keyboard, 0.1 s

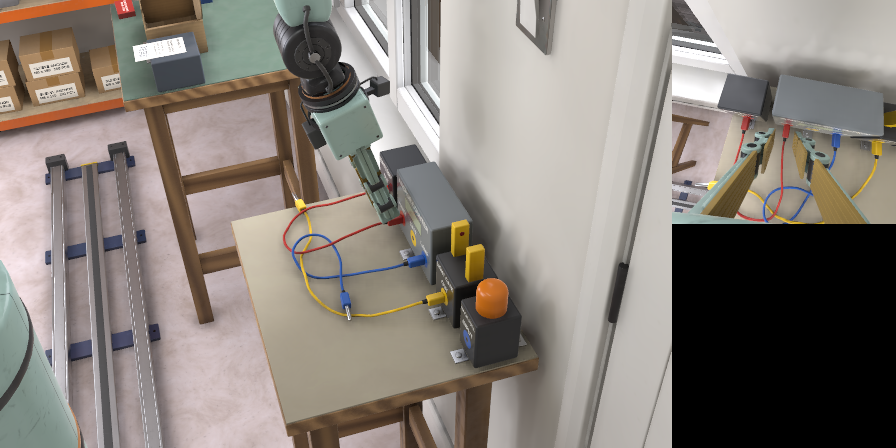R 14 876 1089, 28 96 9, 31 0 -95, 36. Camera 1758, -5 65 76, 100 7 0

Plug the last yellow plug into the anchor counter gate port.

> a6 r2 w2 q4
